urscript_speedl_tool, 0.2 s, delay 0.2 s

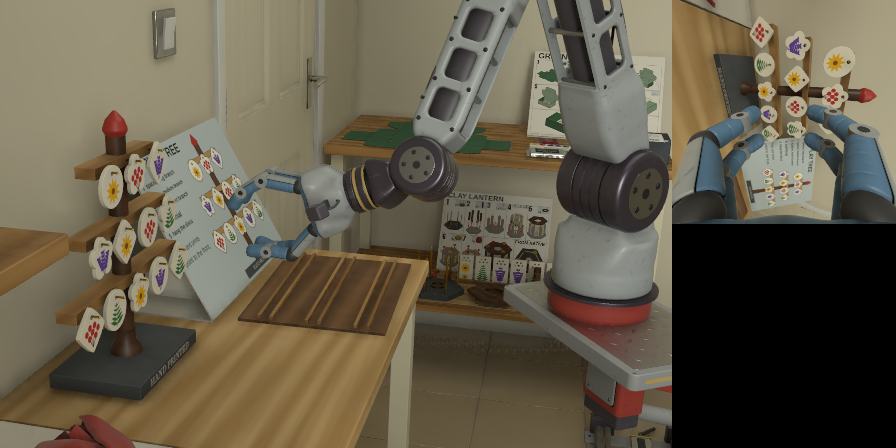R -108 372 1179, -90 37 22, -35 -93 9, 50, tips 19 -33 147, 18 33 146, -18 32 146, -18 -33 146. Base. Camera 614, 1 30 95, 100 -2 0

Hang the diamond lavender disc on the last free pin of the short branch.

halt
